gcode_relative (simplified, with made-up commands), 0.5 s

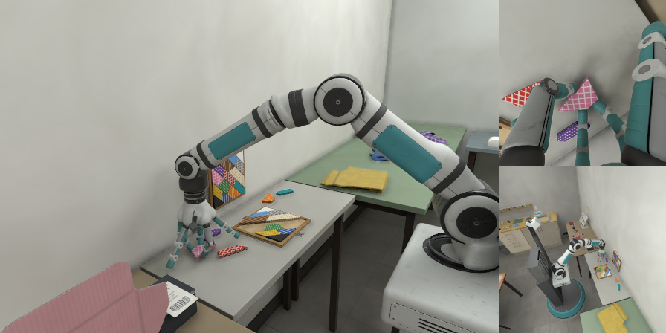R 670 201 20, 0 0 -100, 97 -23 0, 37, tips 0 -27 147, 111 -36 131, 15 21 147, -16 21 147, -109 -35 133. Base. Camera 48 778 542, 57 -76 -32, -81 -59 -4

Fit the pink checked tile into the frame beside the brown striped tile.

G91 G1 X-6.8 Y-18.3 Z50.2 A1.0 B-11.4 C12.4 S21.6
M100 (index) -4.9 2.2 4.3
M100 (little) 2.2 0.5 0.9
